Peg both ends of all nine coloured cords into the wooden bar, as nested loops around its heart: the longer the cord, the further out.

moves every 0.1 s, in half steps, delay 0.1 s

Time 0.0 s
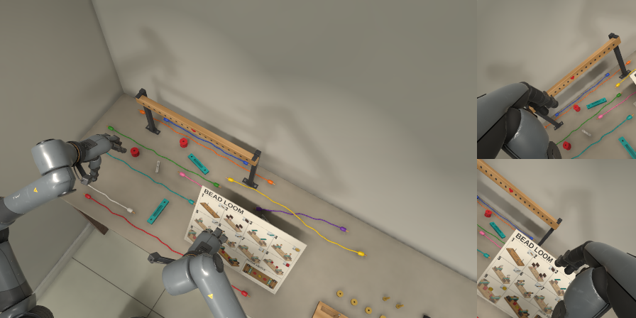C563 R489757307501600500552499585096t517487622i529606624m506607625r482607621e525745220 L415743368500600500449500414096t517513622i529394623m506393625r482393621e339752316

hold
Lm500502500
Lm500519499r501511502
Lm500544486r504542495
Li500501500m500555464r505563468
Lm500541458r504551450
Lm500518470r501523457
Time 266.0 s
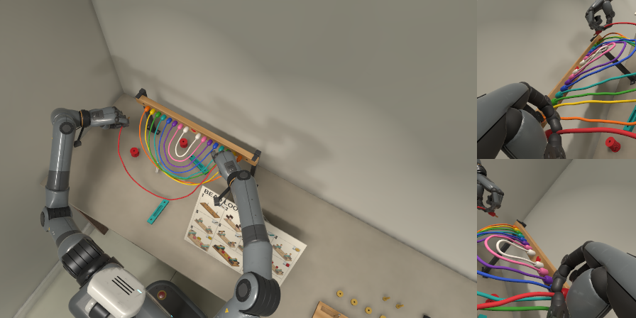C563 R501790396480584551464446576000t518538608i524551608m506545563r486543556e523728276 L408799438549583527417554484000t517462608i524449609m506455563r486457556e356819351

R571518480493486490500 L534482546511518485500t502485492i499513492
R547516484493490492500 L521490533507512489500
R527510488494492494500t501510495i499492495 L512494521506506494500
R512506493t501507497i500495497 L503496510504504496500t502487493i499511493
Lt501491495i499508495
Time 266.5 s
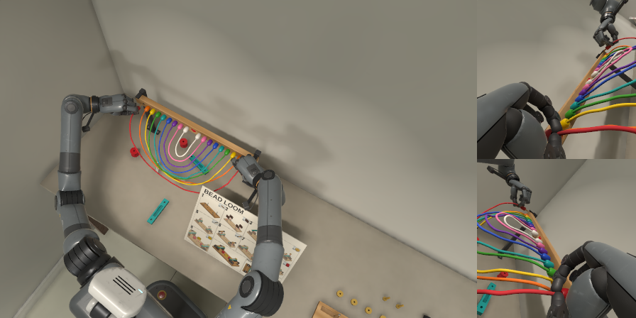C563 R518794392481588543451453573000t518538608i524551608m506545563r486543556e525730277 L417794449563574525423564502000t517462608i524449609m506455563r486457556e366814362

Lt501492496i499506496
hold
hold
hold
L502500500
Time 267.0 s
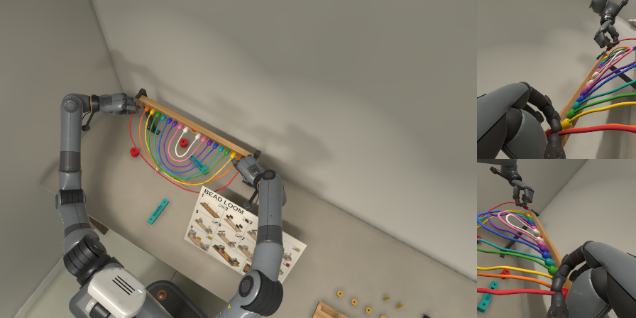C563 R518794392481588543450454573000t517538608i524551608m506545563r486543556e525730277 L416794449564573525424565503000t517462608i524449609m506455563r486457556e366813363

hold
R502500498
hold
hold
hold
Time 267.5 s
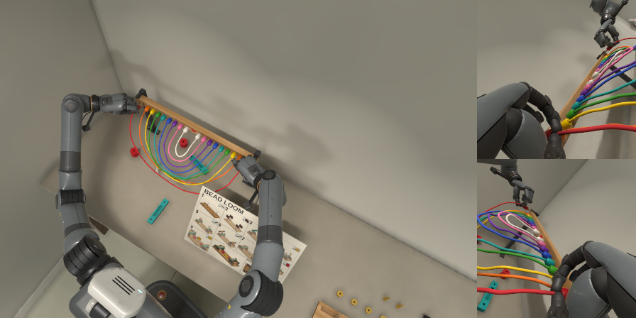C563 R518794392481588543450454573000t517538608i524551608m506545563r486543556e526730277 L417794449563573525424565503000t517462608i524449609m506455563r486457556e366813363

hold
Rm500498501
Rm500500505
Rm500500505
R498498500m500500505
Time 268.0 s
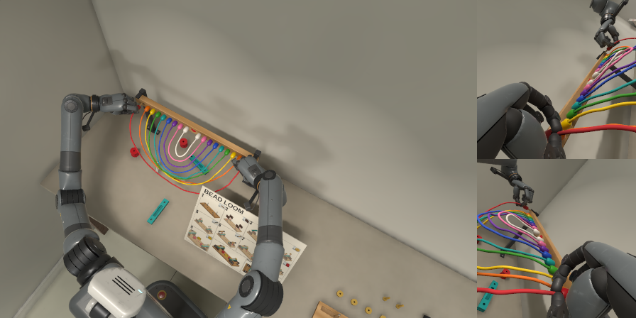C563 R518794392481588543450454574000t517538608i524551608m506544565r486543556e526730277 L417794449564573525424565503000t517462608i524449609m506455563r486457556e366813363

Rm500500504
Rm500499503
R500500500m500499503
Rm500498502
hold
hold
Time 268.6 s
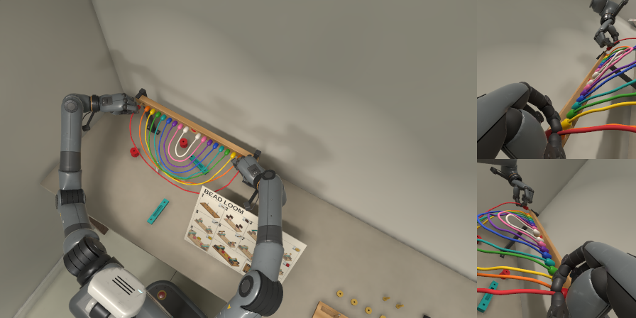C563 R518794392481588543450454574000t517538608i524551608m506543573r486543556e525730277 L417794449564573525424565503000t517462608i524449609m506455563r486457556e366813363

hold
Rm500499503
Rm500500504
Rm500500504
Rm500500504
Rm500499503
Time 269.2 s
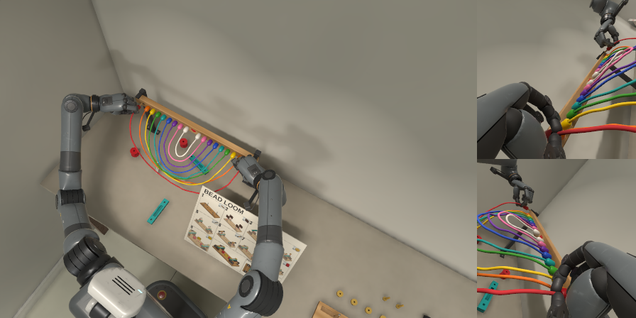C563 R518794392481588543450454574000t517538608i524551608m506542576r486543556e525730277 L417794449564573525424565503000t517462608i524449609m506455563r486457556e366813363

Rm500499503
Rm500499503
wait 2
R500504500502504500500 L500504500498496502500
R500510502502508502500 L500508500496492504500
R500516504502514504500 L500512502492488507500
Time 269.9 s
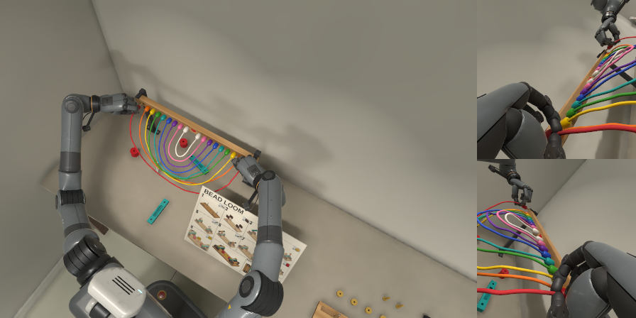C563 R518795392482588544452453574000t517538608i524551608m506540582r486543556e526730276 L417795450562574525423564500000t517462608i524449609m506455563r486457556e366814362

R502520506504518504500 L500514504491486509500
R502520506506518502500 L502514504492486507500
R502514506504514502500 L502512504494488506500
R502508506502508502500 L504508506
R505504508 L505502508
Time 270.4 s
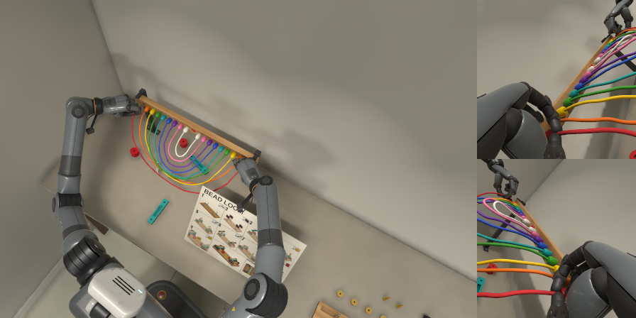C563 R519799394486586549464450578000t517538608i524551608m506540582r486543556e528732275 L417799451554580527420559487000t517462608i524449609m506455563r486457556e363815360

R505500508 L505500508
R505500508 L505498508
R502500506 L502500506500498500500
R502500504 L500500504
R504496504 L500498504
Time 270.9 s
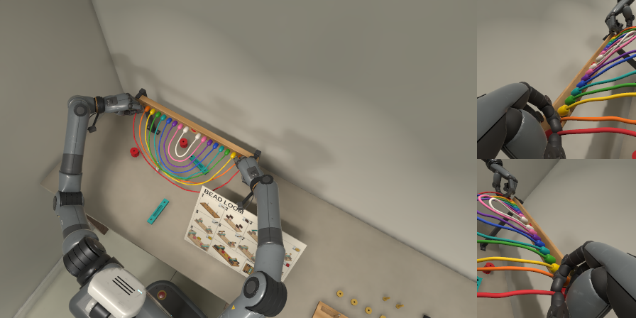C563 R519800395487586550464449578000t517538608i524551608m506540582r486543556e528733277 L418799452554580527420559487000t517462608i524449609m506455563r486457556e364814361

R504494504 L502496506
R504492506504502498500 L502498506
R506492506508504493500m500499503 L502498506502500500500t501491495i499508495
R506494506513506493500 L504498506504498498500t502490495i500509495
R507496508517508493500 L507500508506498498500t502488494i499510494
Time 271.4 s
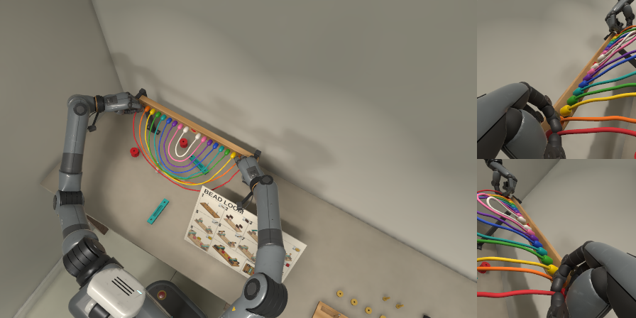C563 R520798396490584553464447577000t518537608i524551609m506540584r486543556e529733276 L418798453554579528420559487000t517462608i524449609m506455563r486457556e365813362

R509498507517508491500m500499503 L507502510506498498500t502487493i499511493
R511498509517508491500 L507502510504498498500t502485492i499512492
R507500508513506493500m500499503 L504502506504498498500i499513491
R506496506512506493500 L504502506
R507496508 L504502506502498498500
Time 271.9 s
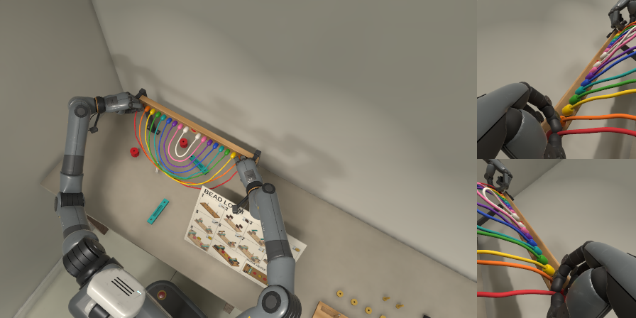C563 R521798397500576564465440572000t517537608i524551609m506538587r486543556e539742270 L418798454555577532422561488000t517462608i524449609m506455563r486457556e365815361

hold
hold
hold
hold
hold
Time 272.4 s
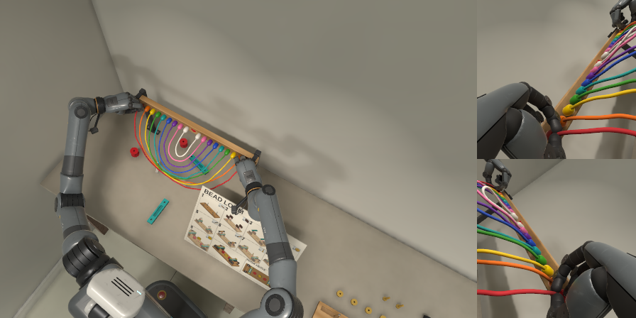C563 R521798397501575566465439571000t517536608i524551609m506538588r486543556e541744269 L418798454556576533422562488000t517462608i524449609m506455563r486457556e365816360

hold
hold
hold
hold
hold
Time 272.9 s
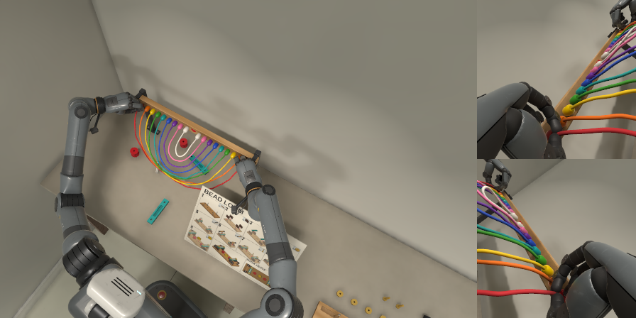C563 R521798397501575566465439571000t517536608i524551609m506538588r486543556e541744269 L418798454556576533422562488000t517462608i524449609m506455563r486457556e365816361

hold
R513500515 L509504513
R520500521 L514504523
R524500526 L516506529
R529500532m500500504 L516510531
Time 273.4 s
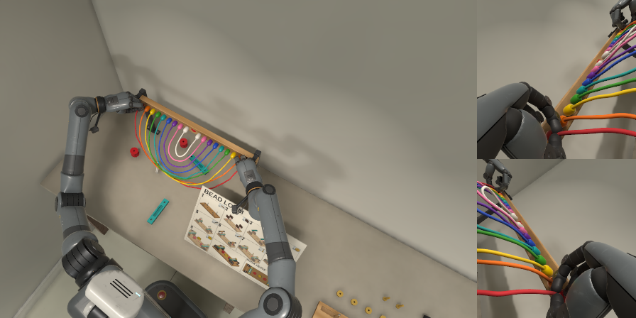C563 R521797397501575566465439571000t518536608i524551609m506538588r486543556e541744270 L419798455556576533422562488000t517462608i524449609m506455563r486457556e366815362

R528504530 L512510529
Rm500501504
Rm500502505 L510510529
hold
Rm500503506
hold
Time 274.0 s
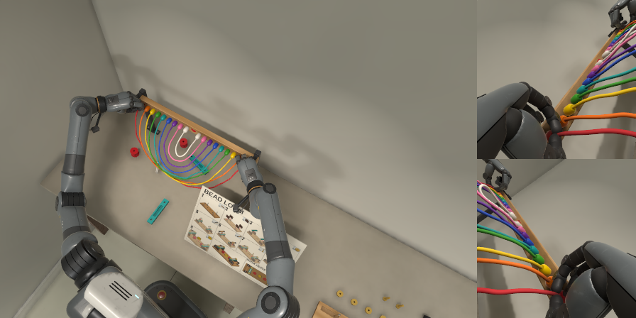C563 R522797398501575566464438570000t518534609i524550608m506537590r486543556e540745272 L419798455556576533422562489000t517463608i524450608m506455563r486457556e367815362

hold
R511504511 L503506514
R500504500 L498502498
R498504498 L498500496
Rm500499503 L498498496
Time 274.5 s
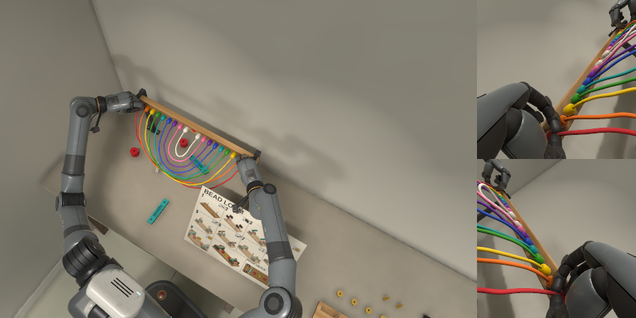C563 R522797398502575566465438571000t518535609i524551609m506538592r486543556e541745269 L419798455556576534422562488000t517463608i524450609m506455563r486457556e366816361

R498502500m500499502 L498498498
R498502502m500498501 Lt502485492i499511492
Rm500498502 L498498498t502487493i499510493
R498500500500498500500 Lt502488494i499509494
R498502500m500499502 Lt502487493i499511493
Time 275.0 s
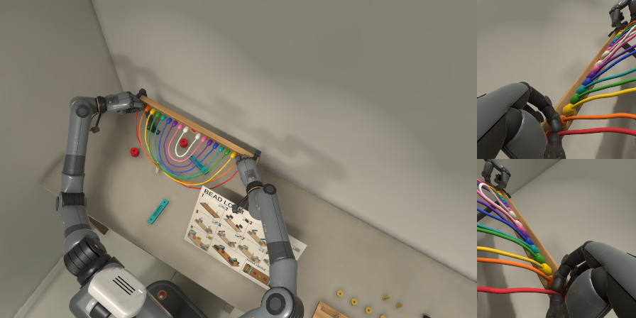C563 R522797398502575566465438571000t518536609i524551609m506537594r486543556e541744269 L419798455556576533422562488000t517462608i524449609m506455563r486457556e366816361

Lt502486492i499512492
Rt500501498i501507500m500507482r500497510 Lt502487494i499510494m500500501r500500501
R498502500t499494498i501514499m500511476 Lt500500503i500497503m500501504r500501504
Rt499487498i502521499 Lt500519510i502479510m500500507r500500506
Rt500480498i502519500m500503496r500500503 L498500498t500530511i503464512m500501509r500502508
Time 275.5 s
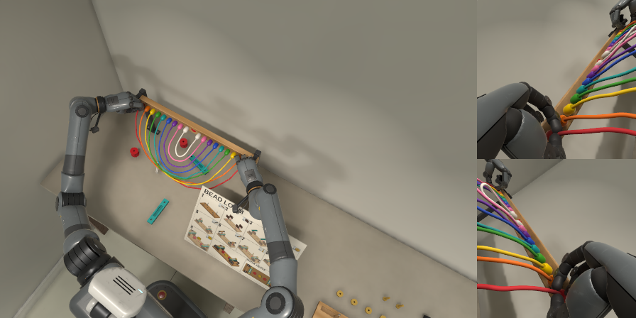C563 R522798398501575566465439570000t517535608i525557608m506542578r487540564e541745269 L419798455556576533422562488000t517461610i524448610m506455565r486457557e366816361

R500498498t501481501i502519502m500498503 L502502500t501533508i503465508m500500506r500501506
R504502500t500483510i501515510m500498503 L508502501t500519503i502473504m500500505r500501504
Rt500488513i501509512 Li502475501r500501502
R512504499500502500500 L520502502t500501500i502474500
R512502497i500502504 L522500502i503472500
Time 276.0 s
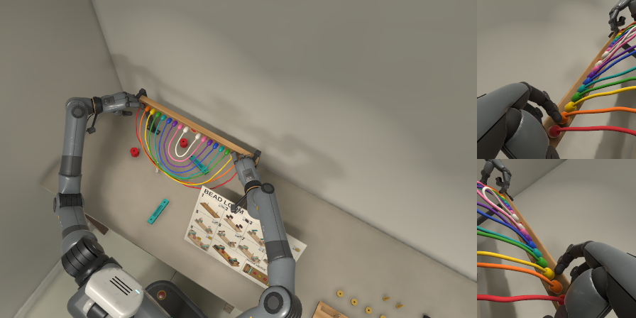C563 R520797398501575566464439570040t517508616i527586618m506544574r487540567e541745270 L416798454556576534423562488038t517495621i526426621m506456575r487459566e365816360

Rt500499502 L522502502498502500500i503469499
Li503466498
R510502501 L522500502500500502500i504464497
R510500497 L522498502i504461496
R510496493 L518492503i504460495
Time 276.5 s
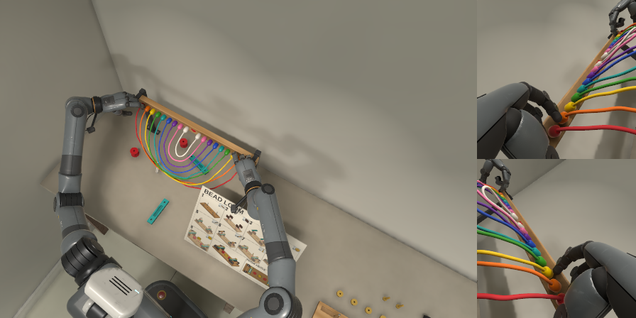C563 R520797398502575566464439570044t517505621i527588622m506544575r487540567e542744269 L416798454556576533423562488038t517495621i526425621m506456575r487460566e365815361

R511492487500500502500 L514486499i504459494
R512482475502500506500 L501478492i502482497
R501470460509498507500 L468464480i498517504
R486456445513498507500 L441450466500498500500i498525505
R483450433517498509500 L430444457500496500500i498519503e460488479
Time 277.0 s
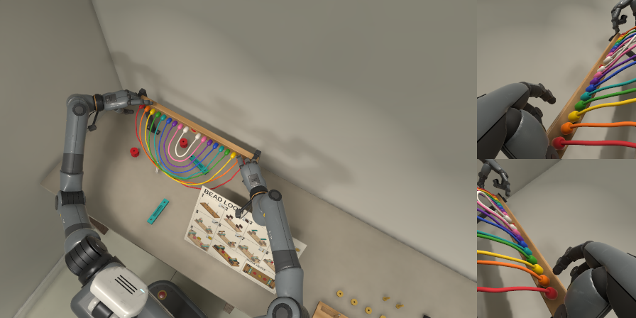C563 R524794393500574567467437570044t517505621i527588622m506544575r487540567e545744261 L418794454556577532422562489057t517495621i530388618m506456575r487460566e365814361

R484446425519500509500 L434442451
R490448421517504507500 L442442450
R490452429512506505500 L452450456i500501500
R490462443508506501500 L461460465
R491474463504504500500 L472474478
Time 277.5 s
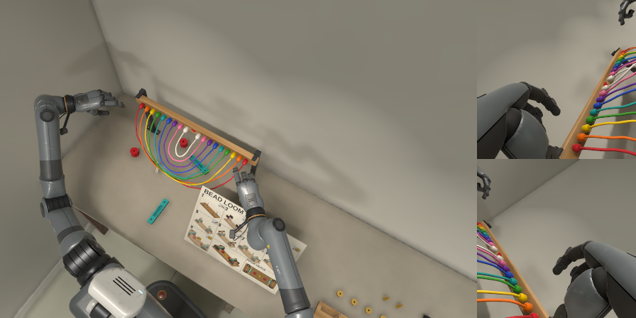C563 R519778372497562578472424559044t517505621i527588622m506544575r487540567e554756238 L399777440555576534422562487045t517495621i527412622m506456575r487460566e355811356

R496486480502502500500 L485488489
R499494492
R502500498 L504498500
hold
R500500500 L500500500
